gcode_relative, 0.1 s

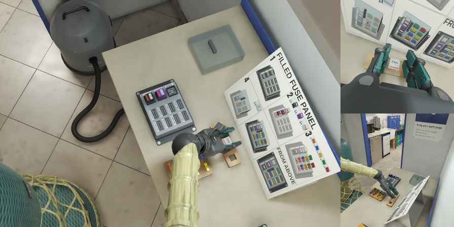R 869 -152 73, 76 -6 -65, -9 -100 -1, 41. Camera 495 -358 1297, 18 29 -94, 88 -47 2

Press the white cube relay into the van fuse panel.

G91 G1 X0.1 Y-0.5 Z-1.0
